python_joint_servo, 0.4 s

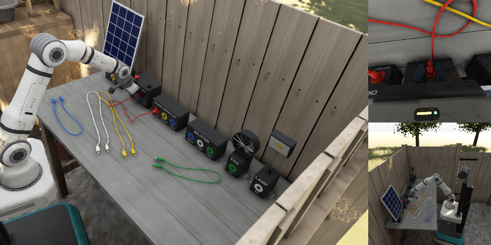R joints -21 29 100 1 26 5, 652 224 52, 40 16 -90, -27 96 5, 30. Torso joints 371. Base. Camera 166 -963 986, 43 63 -65, 87 -49 11
arm.servo_j([-0.359, 0.498, 1.741, 0.015, 0.461, 0.088])
arm.gripper.move(0.030)
torso.move(0.371)
base.move(0.000, 0.000, 0.000)

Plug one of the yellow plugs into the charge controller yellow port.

arm.servo_j([-0.357, 0.461, 1.766, 0.015, 0.473, 0.086])
